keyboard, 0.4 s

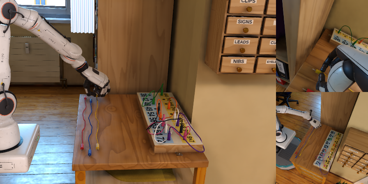R -184 645 1618, -7 98 21, 99 5 11, 0, tips 25 53 154, 26 79 156, 9 64 89, -14 61 79, -31 59 72. Base. Camera 1438, 2 35 94, 100 -5 0

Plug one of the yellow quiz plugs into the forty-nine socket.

> d38 r69 s22 k6 q4 l1 thumb 0 1 0 index 1 -1 0
